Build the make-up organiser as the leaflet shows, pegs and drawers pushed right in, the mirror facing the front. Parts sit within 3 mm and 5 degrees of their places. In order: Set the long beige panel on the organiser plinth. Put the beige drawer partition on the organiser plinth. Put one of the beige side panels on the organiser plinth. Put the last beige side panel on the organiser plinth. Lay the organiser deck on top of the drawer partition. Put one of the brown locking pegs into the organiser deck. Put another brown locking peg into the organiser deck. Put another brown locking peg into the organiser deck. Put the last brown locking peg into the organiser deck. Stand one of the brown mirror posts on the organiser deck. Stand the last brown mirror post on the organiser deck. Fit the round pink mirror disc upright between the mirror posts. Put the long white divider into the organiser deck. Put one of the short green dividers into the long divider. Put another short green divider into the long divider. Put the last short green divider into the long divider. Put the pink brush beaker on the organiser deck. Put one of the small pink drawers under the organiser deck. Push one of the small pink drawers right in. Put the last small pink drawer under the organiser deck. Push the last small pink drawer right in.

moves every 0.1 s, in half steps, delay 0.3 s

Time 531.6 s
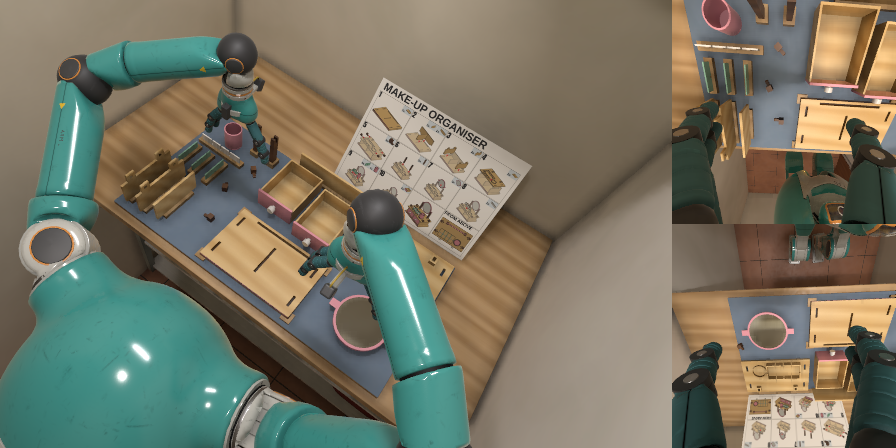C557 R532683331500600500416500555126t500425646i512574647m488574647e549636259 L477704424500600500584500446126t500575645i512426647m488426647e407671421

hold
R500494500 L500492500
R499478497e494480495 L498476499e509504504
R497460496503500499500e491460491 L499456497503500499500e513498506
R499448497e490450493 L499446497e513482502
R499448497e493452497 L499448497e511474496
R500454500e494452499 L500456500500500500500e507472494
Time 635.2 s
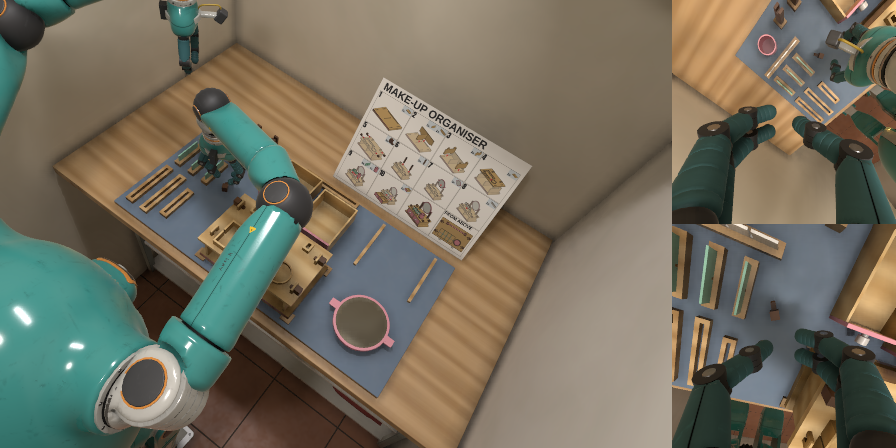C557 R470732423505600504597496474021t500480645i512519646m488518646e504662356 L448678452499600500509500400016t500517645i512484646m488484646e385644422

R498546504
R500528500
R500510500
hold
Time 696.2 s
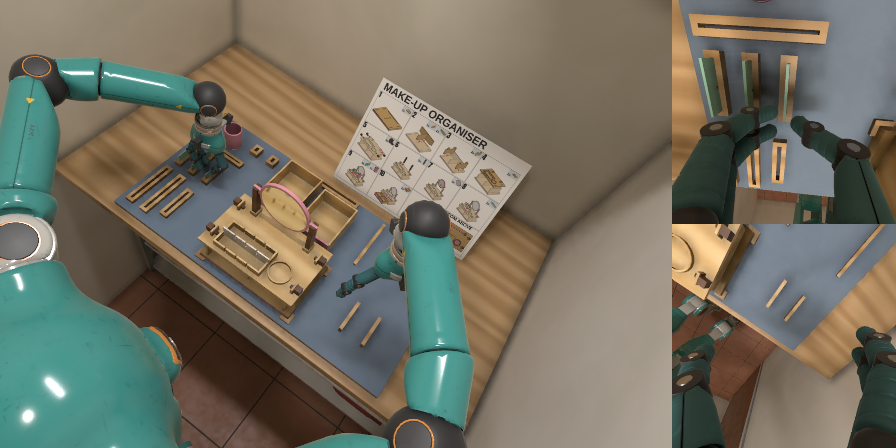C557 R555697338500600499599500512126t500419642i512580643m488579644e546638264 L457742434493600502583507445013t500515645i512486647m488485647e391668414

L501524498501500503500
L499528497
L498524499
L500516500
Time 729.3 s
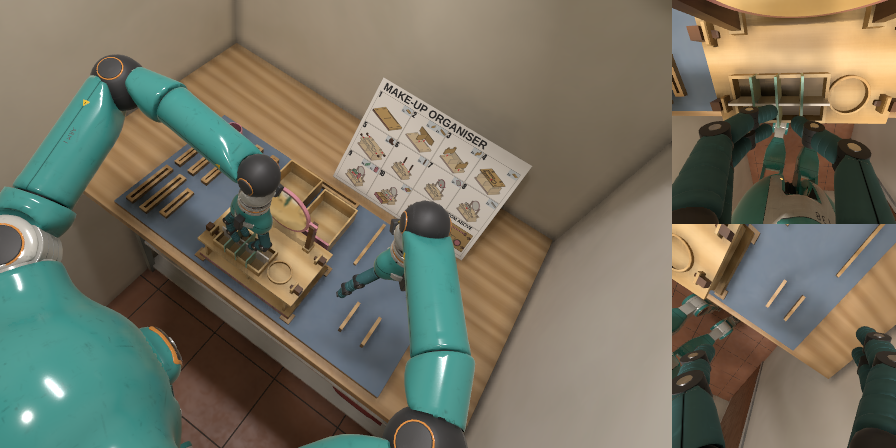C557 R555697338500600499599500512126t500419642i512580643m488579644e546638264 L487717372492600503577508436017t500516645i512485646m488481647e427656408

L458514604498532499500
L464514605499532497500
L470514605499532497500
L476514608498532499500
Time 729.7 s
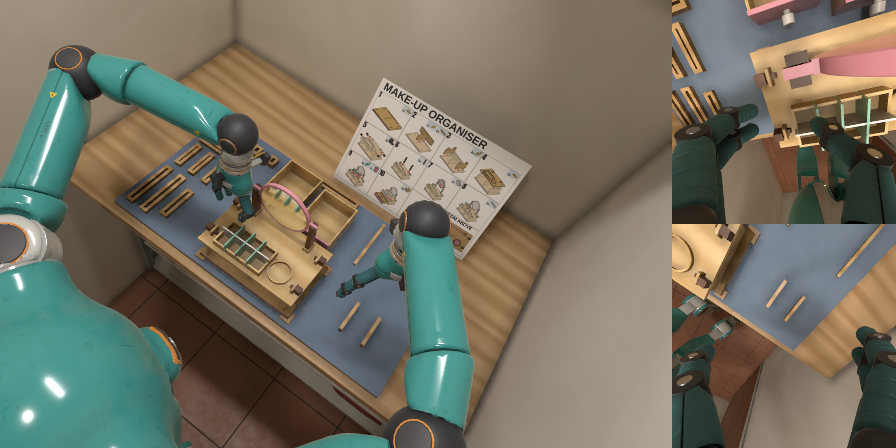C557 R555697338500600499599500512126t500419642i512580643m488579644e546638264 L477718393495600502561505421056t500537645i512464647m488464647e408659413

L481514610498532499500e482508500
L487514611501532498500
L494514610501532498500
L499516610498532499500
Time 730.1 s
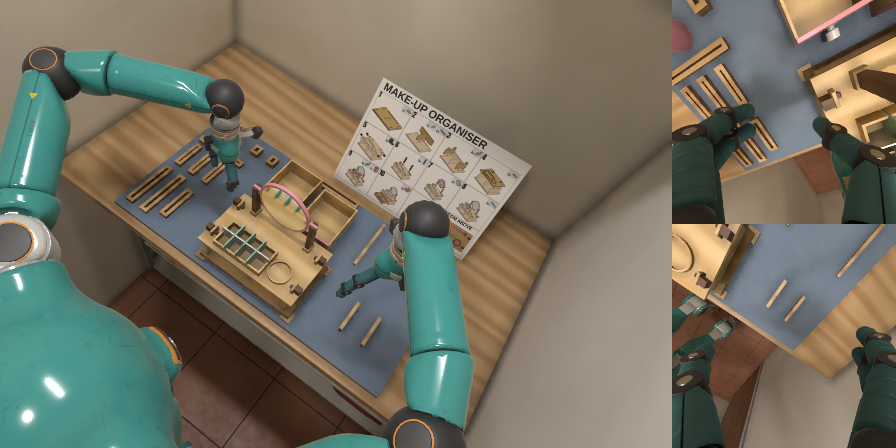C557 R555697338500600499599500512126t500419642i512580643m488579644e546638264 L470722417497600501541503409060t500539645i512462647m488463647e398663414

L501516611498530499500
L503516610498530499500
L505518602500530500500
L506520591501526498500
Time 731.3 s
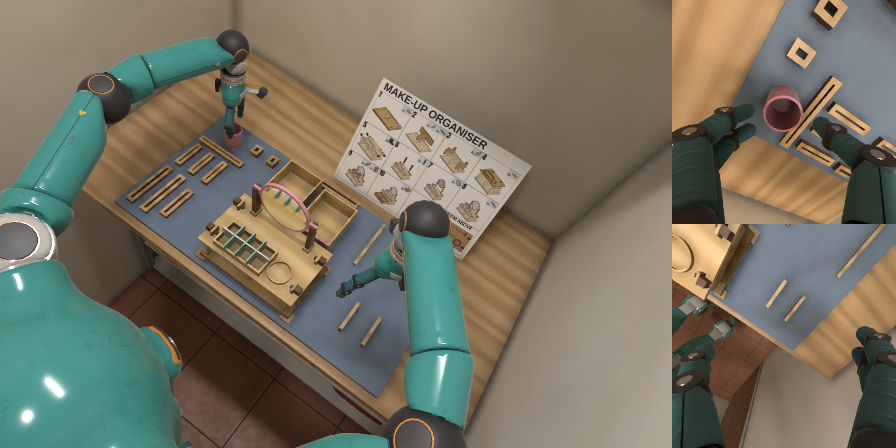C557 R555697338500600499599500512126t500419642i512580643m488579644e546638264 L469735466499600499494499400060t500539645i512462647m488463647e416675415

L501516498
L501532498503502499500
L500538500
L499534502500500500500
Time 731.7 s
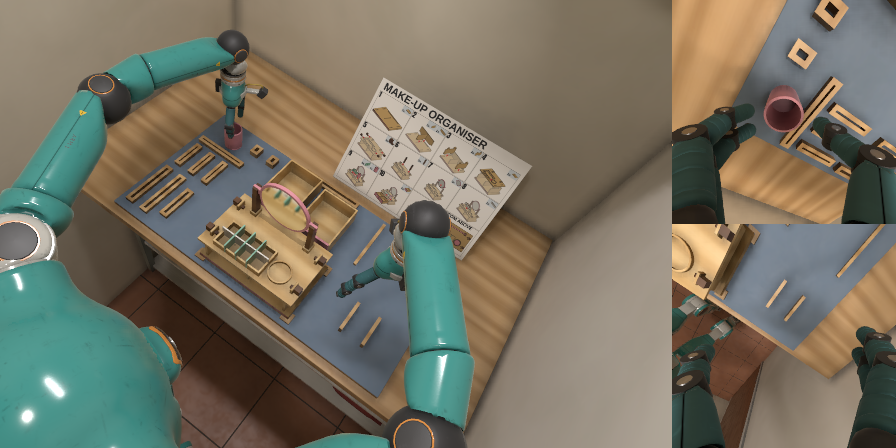C557 R555697338500600499599500512126t500419642i512580643m488579644e546638264 L469735466499600499495499400060t500539645i512462647m488463647e416675415

L500522500
hold
hold
Lt500496500i500504500m500504500
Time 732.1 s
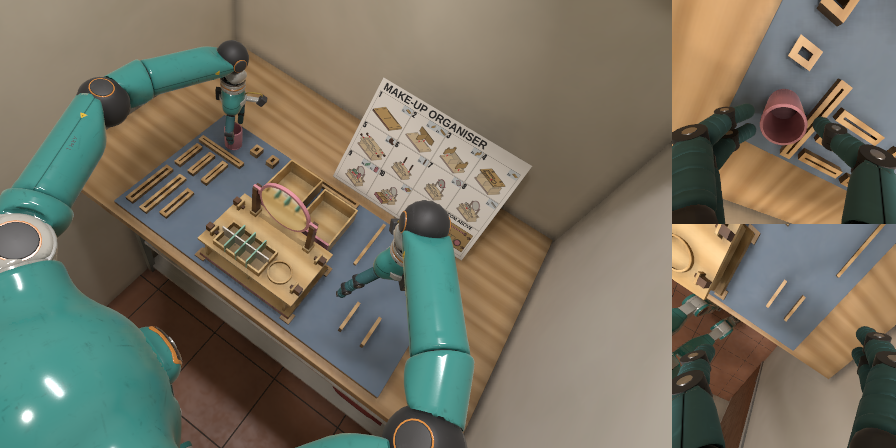C557 R555697338500600499599500512126t500419642i512580643m488579644e546638264 L469742466499600500494500400060t500539645i512462647m488463647e416678415

Lt500495500i500505500m500505500
Lm500505500
Lt500495500i500505500m500505500
Lt500495500i500505500m500505500
Lt500495500i500505500m500505500
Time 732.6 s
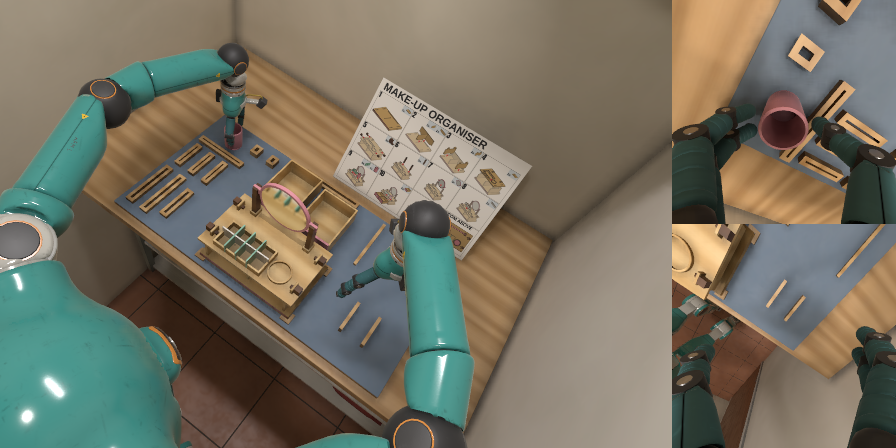C557 R555697338500600499599500512126t500419642i512580643m488579644e546638264 L469743466499600500494500400055t500537645i512464647m488465647e416678415

Lt500495500i500505500m500506500
Lt500501500i500505500m500501500
Lt500499500i500501500m500501500
Lt500487497i500509498m500510498
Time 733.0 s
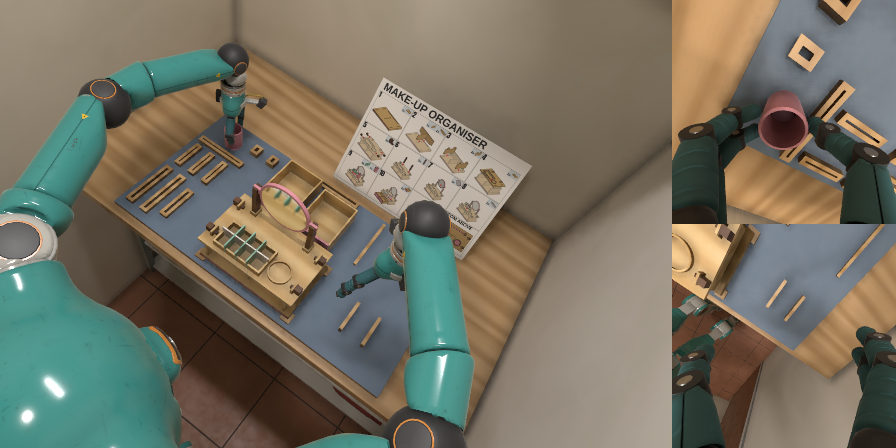C557 R555697338500600499599500512126t500419642i512580643m488579644e546638264 L469743466499600500494500400045t500531645i512470647m488470647e416678415

Lt500474491i500517495m500519494
Lt500467486i500524492m500526491
L500496500
L500480500t500469487i500526491m500527491
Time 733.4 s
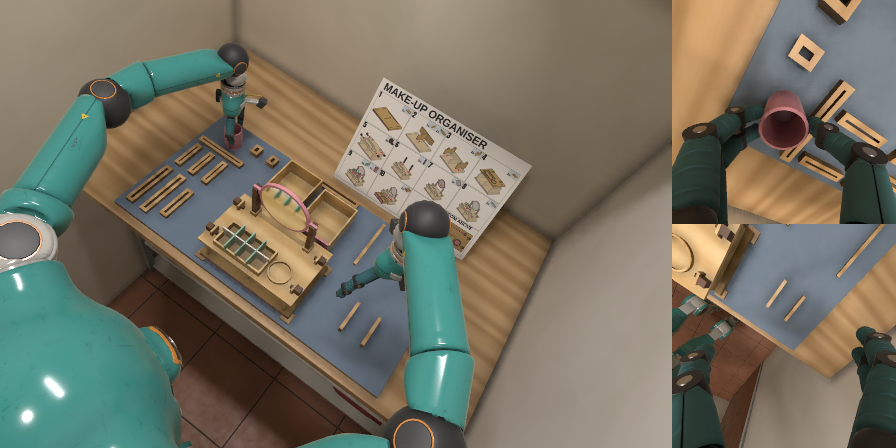C557 R555697338500600499599500512126t500419642i512580643m488579644e546638264 L469743466499600500494500400041t500530645i512472647m488471647e416678415

L500462500
L502440501
L501428498
L500432500
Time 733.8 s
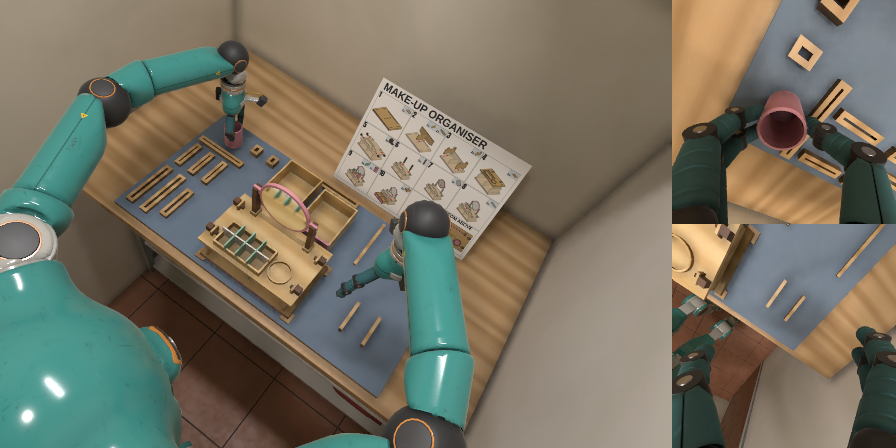C557 R555697338500600499599500512126t500419642i512580643m488579644e546638264 L469740466499600500494500400039t500528644i512472646m488472647e416678415

L500450500
L500474500
L500490500
hold
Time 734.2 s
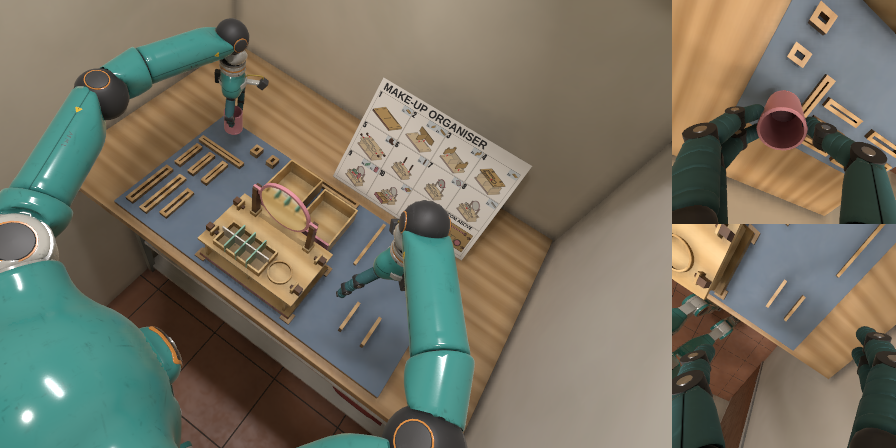C557 R555697338500600499599500512126t500419642i512580643m488579644e546638264 L470726466500600500494500400039t500528645i512472646m488472647e416672415

L500500500
L501498498
L502478492
L500458480500502500500
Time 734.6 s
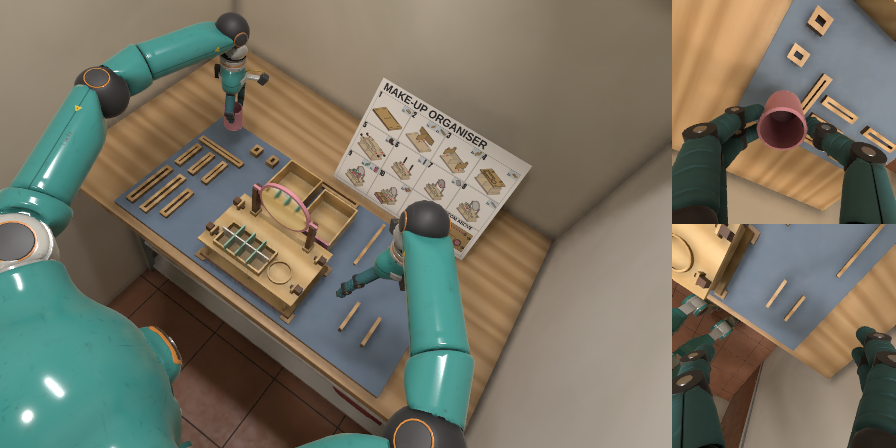C557 R555697338500600499599500512126t500419642i512580643m488579644e546638264 L470724466499600500494500400039t500528645i512472646m488472647e417670414

L502458448500506500500e459466498
L500470416500510500500
L499482398500514500500
L499492394500514500500
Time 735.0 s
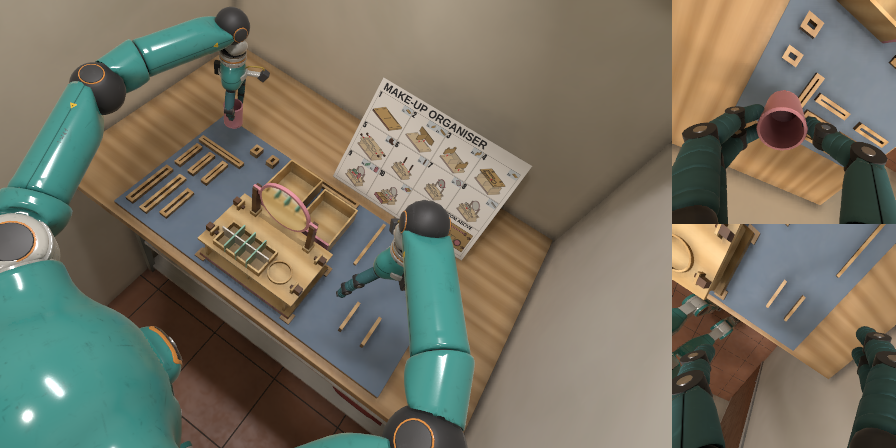C557 R555697338500600499599500512126t500419642i512580643m488579644e546638264 L470718463499600500493500400039t500528645i512472646m488472647e415668414

L502492393498514499500
L502492393498512499500
L502492393498512499500
L500490392497514501500
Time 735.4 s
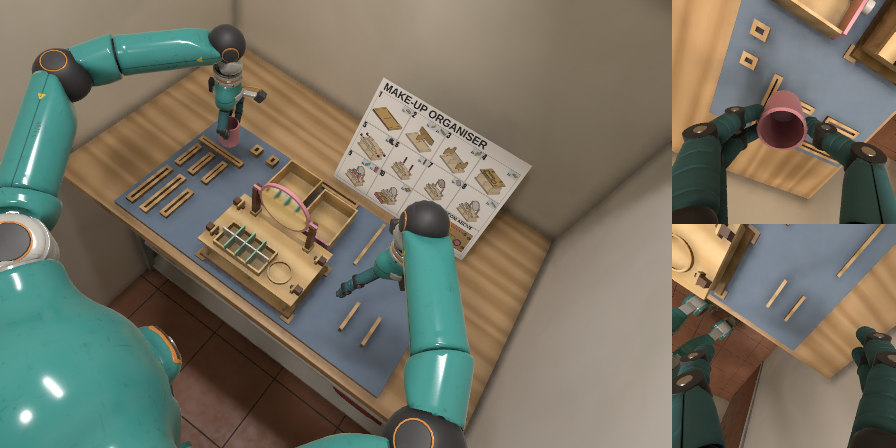C557 R555697338500600499599500512126t500419642i512580643m488579644e546637264 L470715441499600501483501401039t500528645i512472646m488472647e402663414

L500490392497514501500
L502492393498514499500
L504492393500514500500e511486496
L510492394500514500500e526484497
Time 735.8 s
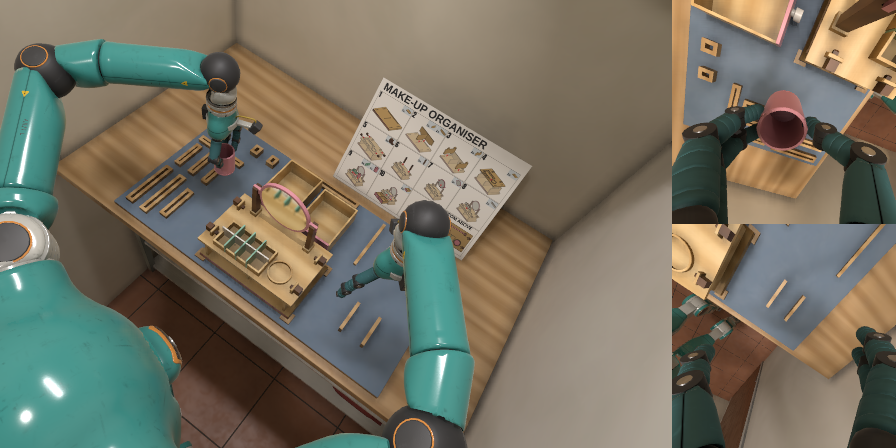C557 R555697338500600499599500512126t500419642i512580643m488579644e546637264 L470713418499600501473501404039t500528645i512472646m488472647e396661413

L521490395497514501500e540488499
L534490401497514501500e556486498
L548492408498514499500e576488494
L562492414500512500500e592488488
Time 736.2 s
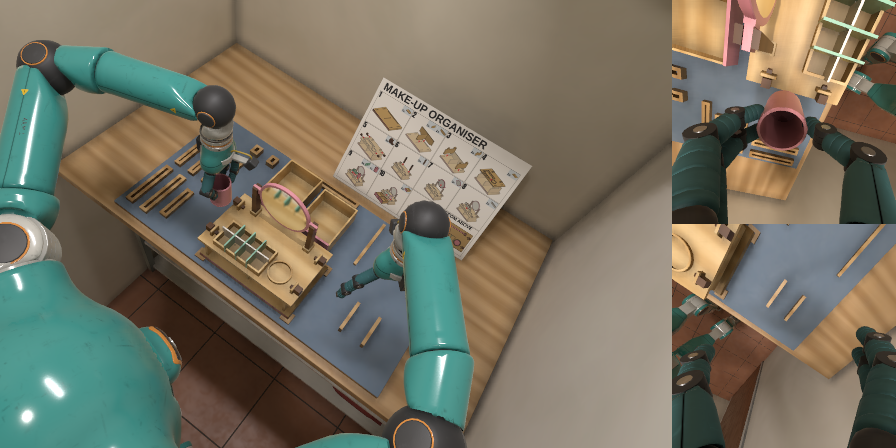C557 R555697338500600499599500512126t500419642i512580643m488579644e546638264 L471711395500600502463502407039t500528645i512472646m488472647e398658413

L574490427500512500500
L584492435500512500500
L587492442498512499500
L588496444498510499500
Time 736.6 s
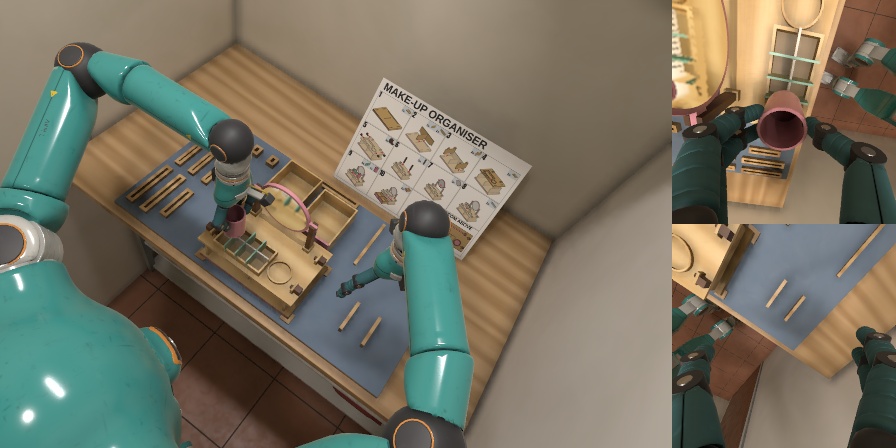C557 R555697338500600499599500512126t500419642i512580643m488579644e546638264 L483709376500600501455501411039t500528644i512472646m488472647e414655411

L577514454501508498500e580502462
L559536464501508498500
L532548480
L510550494
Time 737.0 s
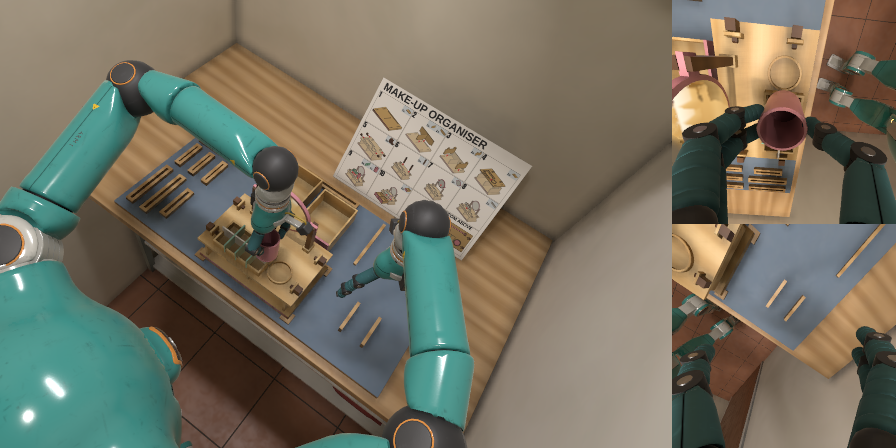C557 R555697338500600499599500512126t500419642i512580643m488579644e546638264 L501708363499600501448500415039t500528644i512472646m488472647e436655404

L500528500
hold
hold
hold
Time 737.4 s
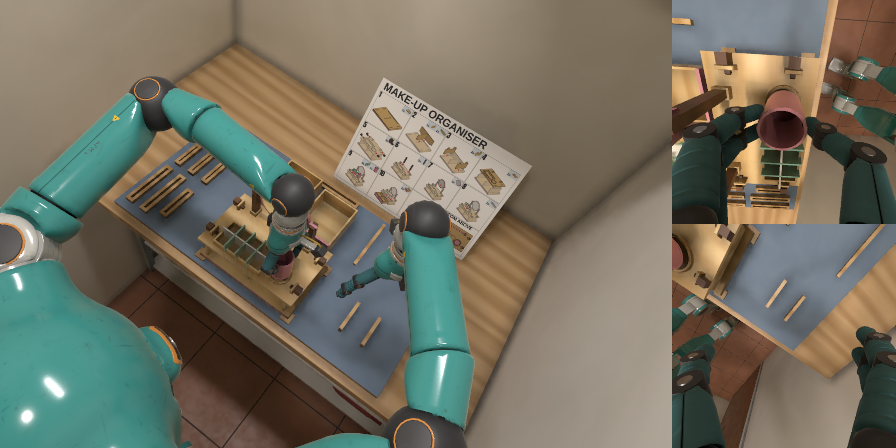C557 R555697338500600499599500512126t500419642i512580643m488579644e546638264 L507718360500600501445501416039t500528644i512472646m488472647e445659400

L500508500
L500514500503500499500
L500514500
L500510500
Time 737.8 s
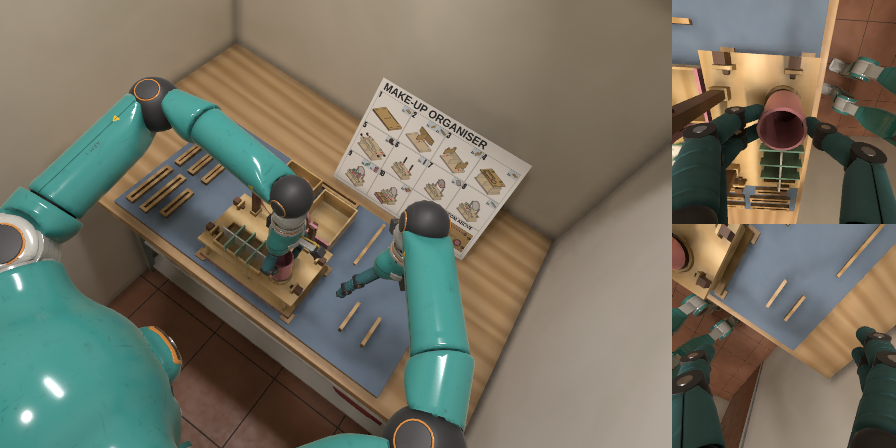C557 R555697338500600499599500512126t500419642i512580643m488579644e546638264 L507718359500600501445501416039t500528644i512472646m488472647e445659401

hold
L500502500
hold
hold
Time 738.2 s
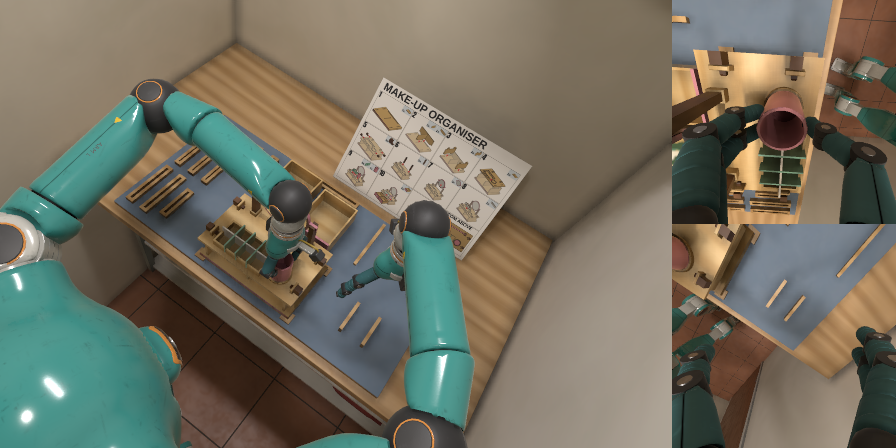C557 R555697338500600499599500512126t500419642i512580643m488579644e546638264 L507721360501600502445502416039t500528644i512472646m488472647e445661401

L500504500t500470488m500527490
L500508500t500477492i500520493m500521493
Lt500492498i500507498m500507498
Lt500501500i500499500m500499500
Lt500502500i500498500m500498500
Lt500503500i500497500m500497500
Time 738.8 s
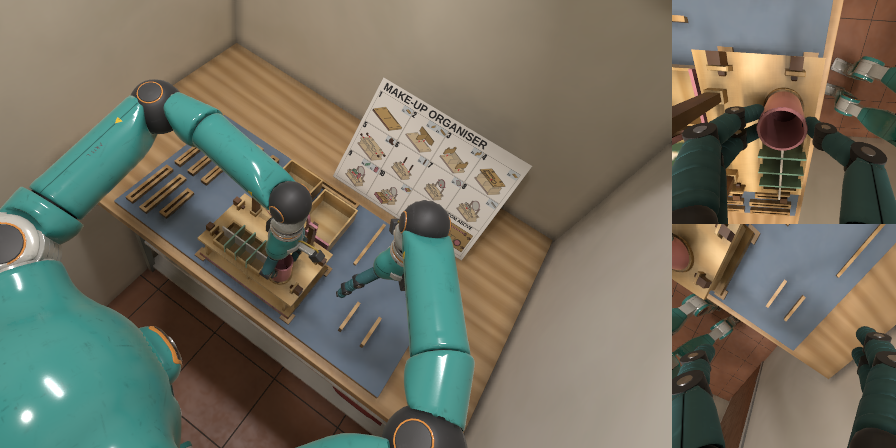C557 R555697338500600499599500512126t500419642i512580643m488579644e546638264 L507722360501600502445502416039t500528645i512472646m488472647e445661401

Lt500503500i500496500m500496500
Lt500507500i500493500m500493500
Lt500505501i500495500m500495500
Lm500497500
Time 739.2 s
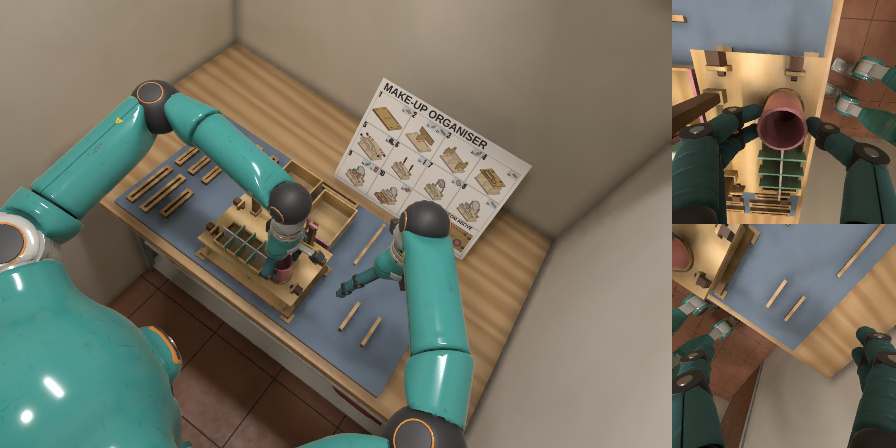C557 R555697338500600499599500512126t500419642i512580643m488579644e546638264 L507722360501600502445502416045t500531645i512469647m488469647e445661401

hold
L500496500t500501500
L500476500
L500448500
L500420500
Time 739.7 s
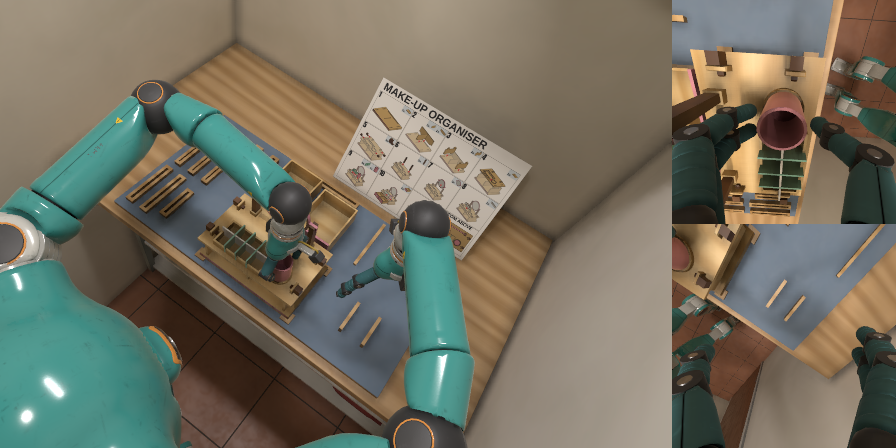C557 R555697338500600499599500512126t500419642i512580643m488579644e546638264 L507722360501600502445502416055t500537646i512464646m488464647e445661401

L500402500e493450486
L499394502e493448481
L498396508500494500500e491450482
L496410536500478500500
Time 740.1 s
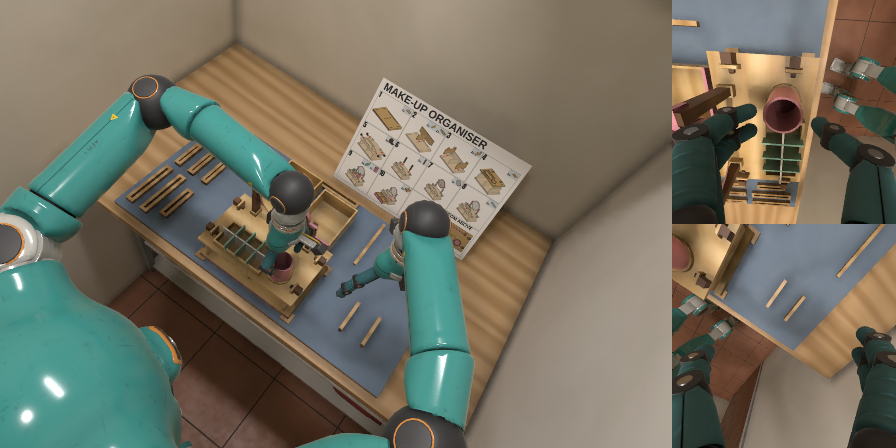C557 R555697338500600499599500512126t500419642i512580643m488579644e546638264 L507712360501600502445502416056t500537645i512464646m488464647e445657400

L493434567500458500500t500496500i500504500m500504500
L492464591502444501500t500488500i500512500m500512500
L489490603502436501500t500488500m500512500
L488504609503432499500t500488500i500512500m500512500
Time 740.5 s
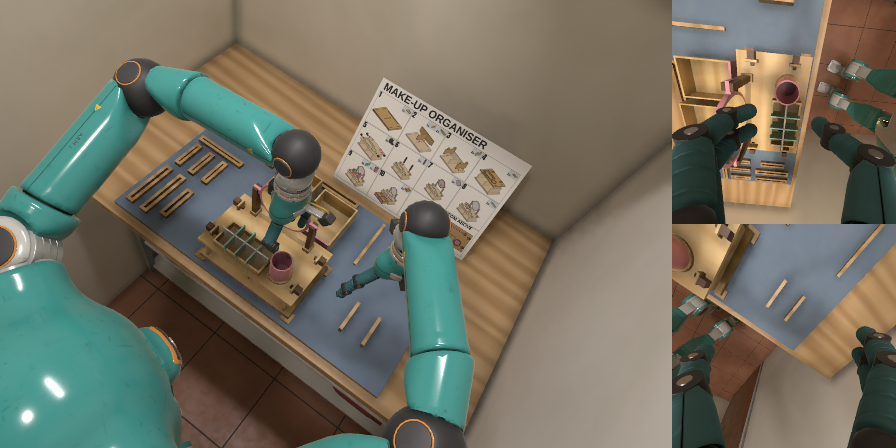C557 R555697338500600499599500512126t500419642i512580643m488579644e546638264 L507690363501600502451502413056t500537645i512464646m488464647e442646397

L489504612503432499500t500488500i500512500m500512500
L491502608502432501500t500492498i500506499m500506498
L491504608504432502500t500498500i500502500m500503500e487500505
L489504608504432502500t500496499i500503499m500504499
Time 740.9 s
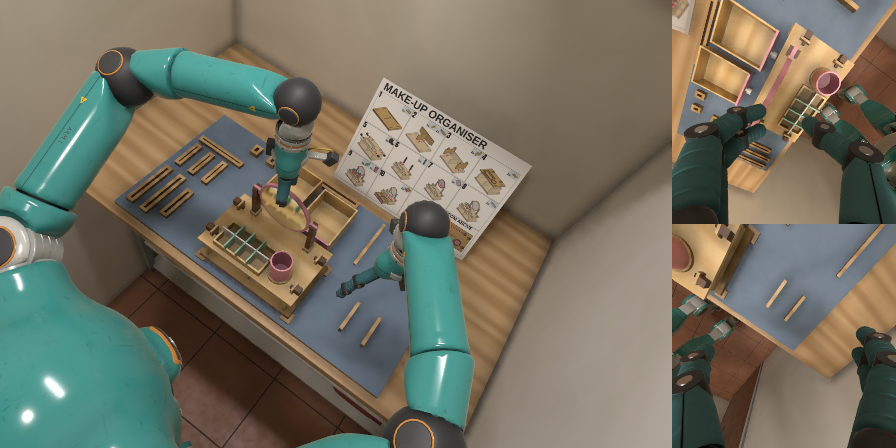C557 R555697338500600499599500512126t500419642i512580643m488579644e546638264 L505686384500600503495503400034t500526646i512475647m488475647e435646401

L489504608504432502500t500486495i500511497m500511497
L490510606504434502500t500498500i500502500m500502500
L491522600504438502500t500490496i500509497m500508497
L494548579502452501500t500507503i500497502m500496502
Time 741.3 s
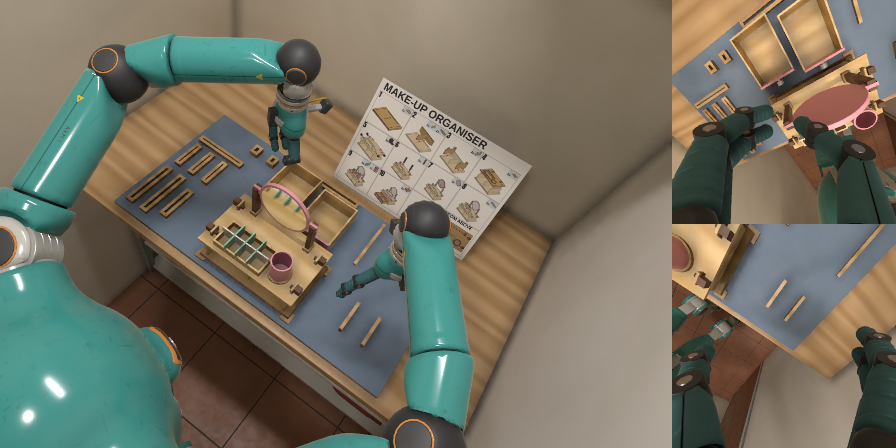C557 R555697338500600499599500512126t500419642i512580643m488579644e546638264 L502687408497600504545505411021t500519645i512481646m488481646e432647402

L496574551502468501500
L498590523t500507503
L498594508503496499500m500498501
L500598500
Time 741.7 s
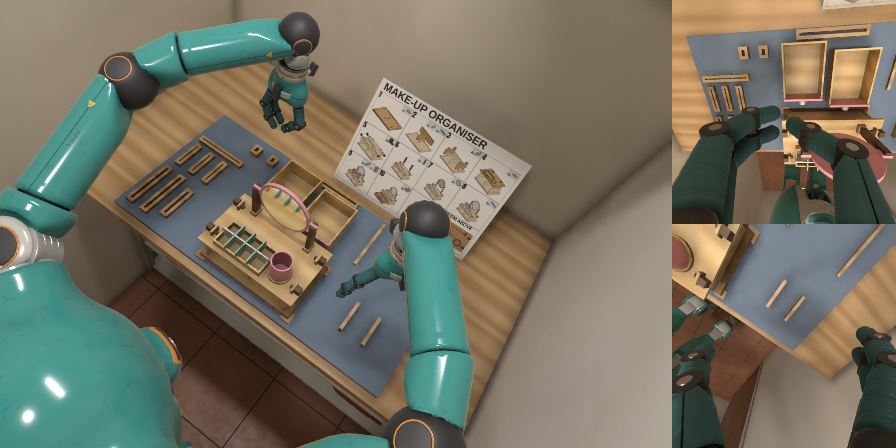C557 R555697338500600499599500512126t500419642i512580643m488579644e546638264 L500692429494600502579507439005t500510642i512489644m488488644e435651403

L501598498i500499500
L501596498e492534512
L500592500
L498576499
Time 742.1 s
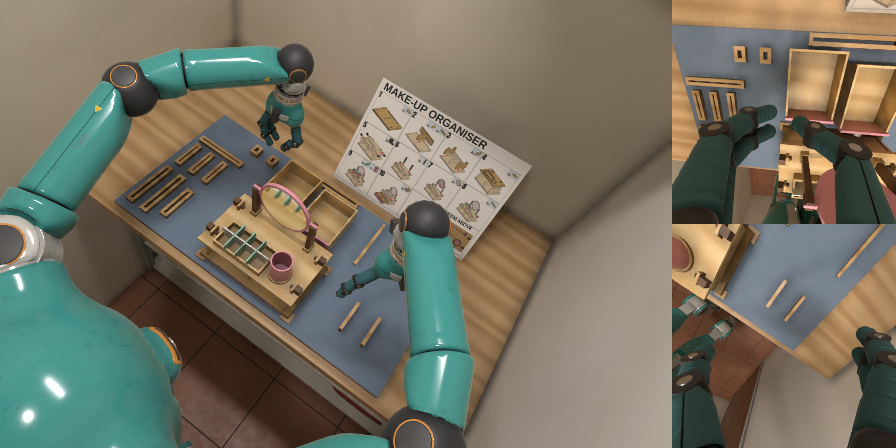C557 R555697338500600499599500512126t500419642i512580643m488579644e546638264 L500712432493600503583507445015t500517645i512485647m488484647e433660407

L498558499
L500530500
hold
hold
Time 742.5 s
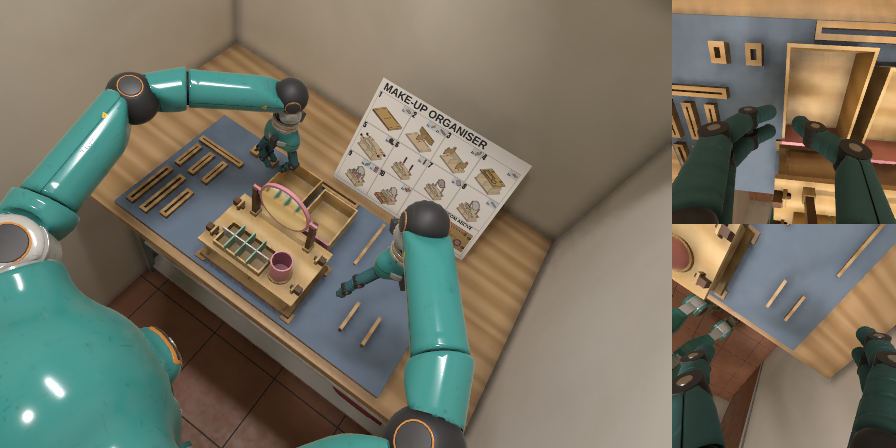C557 R555697338500600499599500512126t500419642i512580643m488579644e546638264 L500732432493600503583507445016t500517645i512484647m488484647e432667409

hold
L500500500
L500506500
L500518500
L500526500
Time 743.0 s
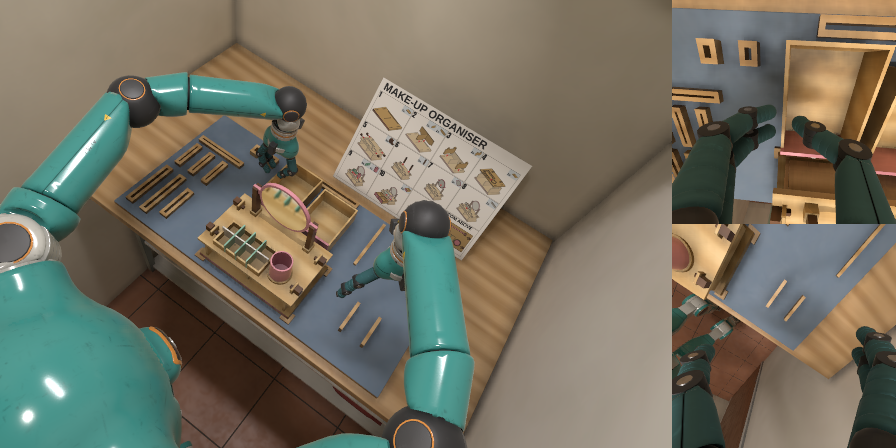C557 R555697338500600499599500512126t500419642i512580643m488579644e546638264 L500735432494600503583507445016t500517645i512484647m488484647e432669410

L500528500
L500528500
L500526500
L500520500
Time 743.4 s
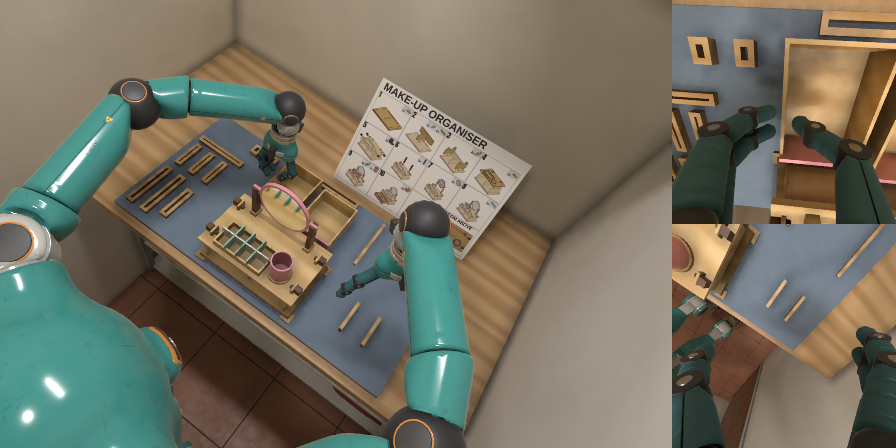C557 R555697338500600499599500512126t500419642i512580643m488579644e546638264 L500739432494600503583507445016t500517645i512484647m488484647e432670410

hold
hold
Lt500496500i500504500m500504500
Li500505500m500505500
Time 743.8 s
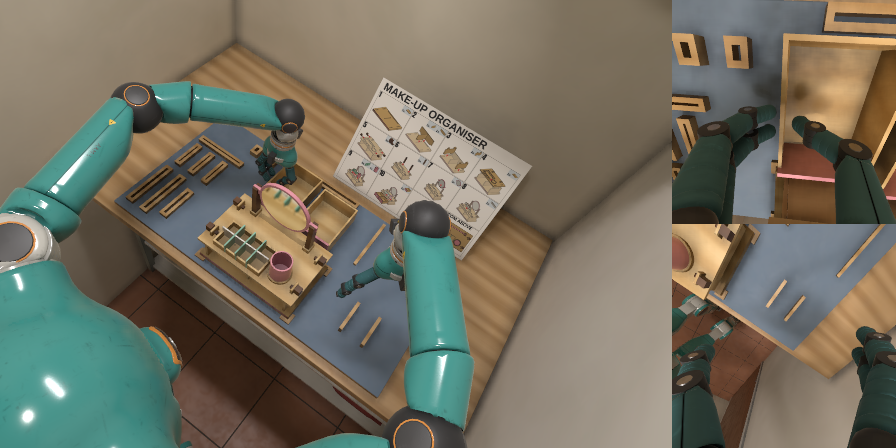C557 R555697338500600499599500512126t500419642i512580643m488579644e546638264 L500744431493600503583507445016t500517645i512484647m488484647e432673410

L500500500t500495500i500505500m500505500
Lt500495500i500505500m500505500
Lt500495500i500505500m500505500
Lt500495500i500505500m500506500
Lt500495500i500506500m500506500
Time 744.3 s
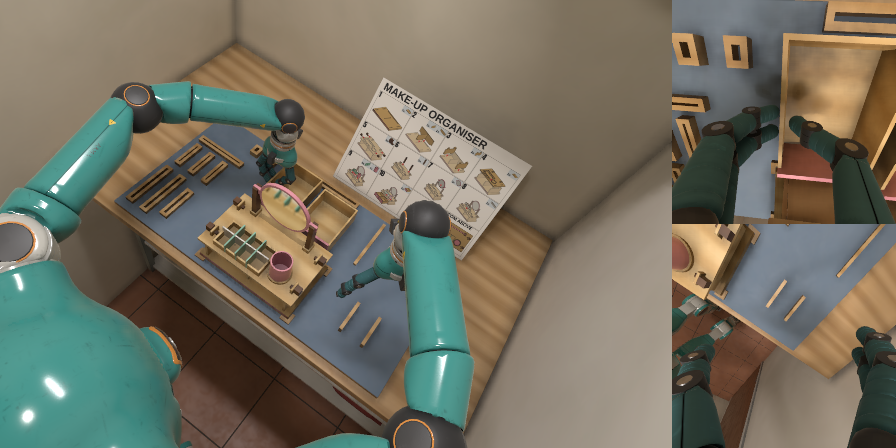C557 R555697338500600499599500512126t500419642i512580643m488579644e546638264 L500744431494600503583507445008t500513645i512488647m488488647e432673410

Lt500495498i500505498m500505498
Lt500484491i500513493m500514493
Lt500474483i500521487m500522487
L500498500t500471481i500523487m500523487
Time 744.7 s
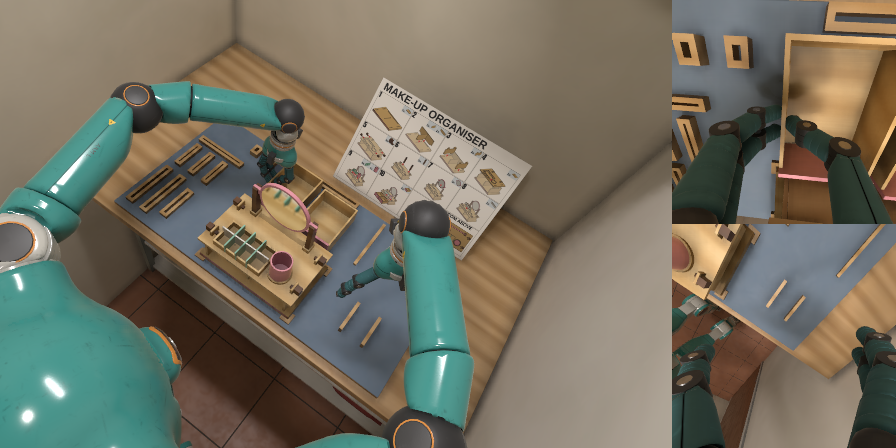C557 R555697338500600499599500512126t500419642i512580643m488579644e546638264 L499744432494600503583507445001t500509646i512491648m488491648e432673410

L500484500i500523487m500524486
L500472500m500523487
L500478500
Li500523488
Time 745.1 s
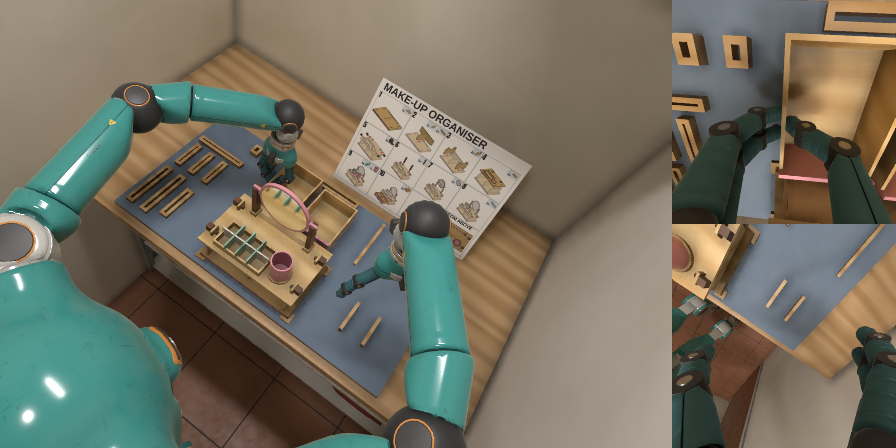C557 R555697338500600499599500512126t500419642i512580643m488579644e546638264 L500744431493600503583507445000t500507645i512493646m488493647e432673410

hold
hold
L490504502497500496500
L482510505495500496500
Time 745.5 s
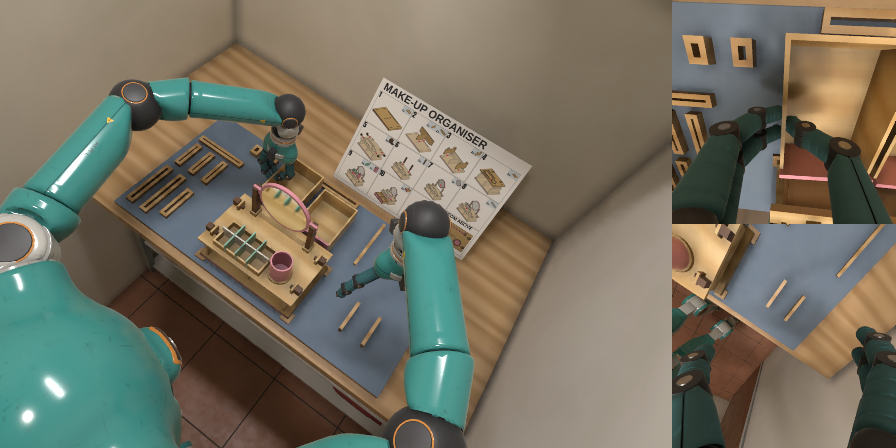C557 R555697338500600499599500512126t500419642i512580643m488579644e546638264 L500741431493600503583507445000t500507645i512493646m488493646e432671410

L485516504495500496500
L495518502
hold
hold
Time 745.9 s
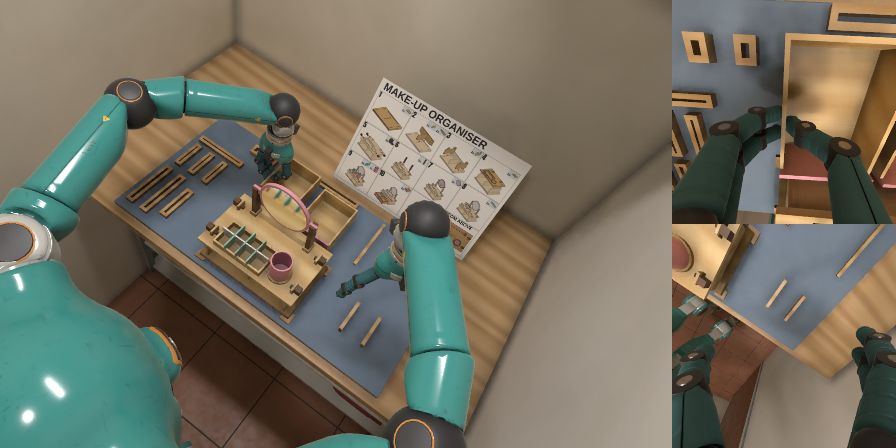C557 R555697338500600499599500512126t500419642i512580643m488579644e546638264 L497742432495600501583505445000t500507645i512493646m488493646e429672411

L500500500
hold
hold
L500502500
L500504500t500478487i500518491m500518491
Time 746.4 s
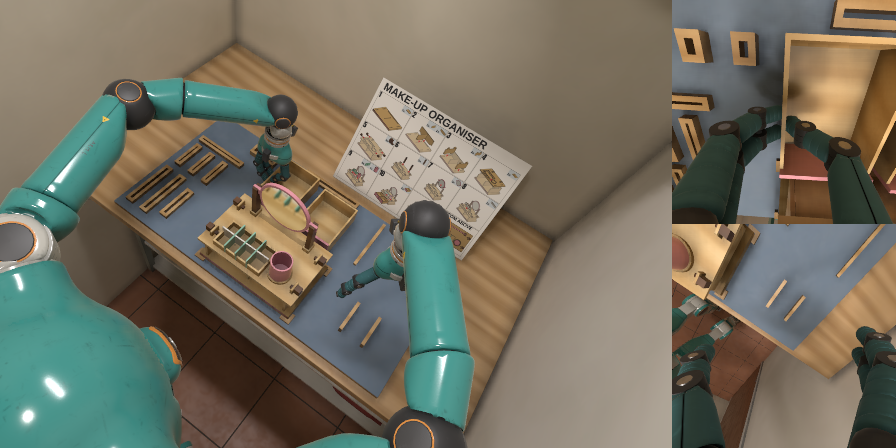C557 R555697338500600499599500512126t500419642i512580643m488579644e546638264 L497744432496600501583504444000t500507645i512493646m488493646e428673412

Lt500492496i500506497m500506497
Lt500501500i500499500m500499500
Lt500502500i500498500m500498500
Lt500503500i500497500m500497500
Lt500504500i500496500m500496500
Lt500507500i500494500m500493500
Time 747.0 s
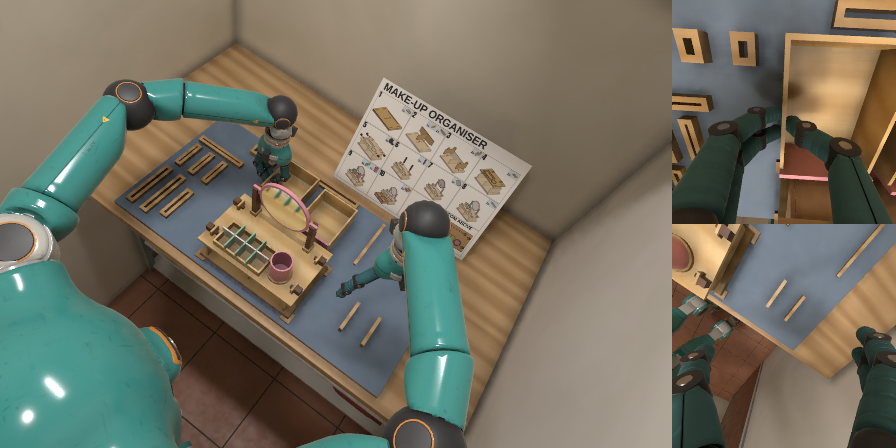C557 R555697338500600499599500512126t500419642i512580643m488579644e546638264 L497744432496600501583504444000t500509645i512492646m488492647e428673412

Lt500505500m500495500
Li500497500
hold
L500498500
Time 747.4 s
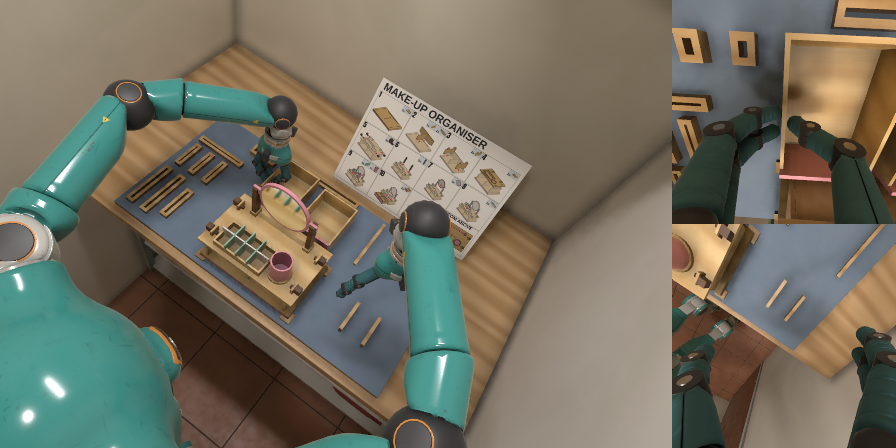C557 R555697338500600499599500512126t500419642i512580643m488579644e546638264 L497745432496600501583504444008t500513645i512488646m488488647e428673412

L500482500
L500464500
L502450501
L500442500
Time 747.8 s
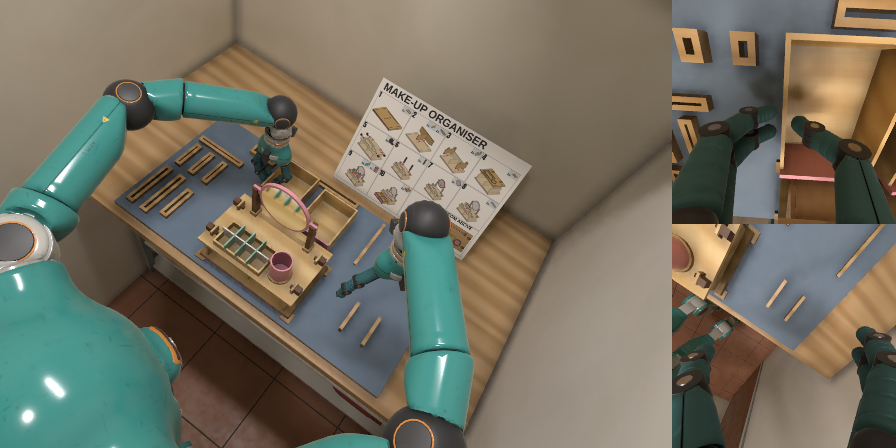C557 R555697338500600499599500512126t500419642i512580643m488579644e546638264 L497744432496600501583504444014t500516645i512485646m488485647e428673412

L500448500
L500462500
L500482500
hold
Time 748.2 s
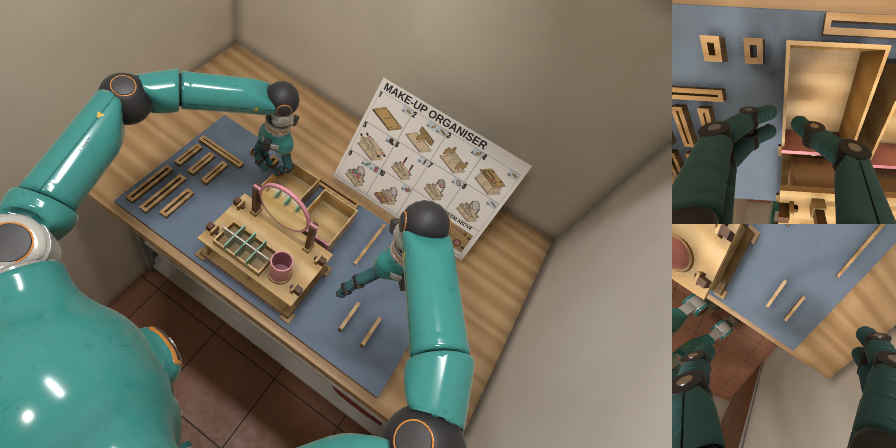C557 R555697338500600499599500512126t500419642i512580643m488579644e546638264 L497733432496600501583503444014t500516645i512485646m488485647e428669411

hold
B500500501
B499499510
B497496527
B495493545
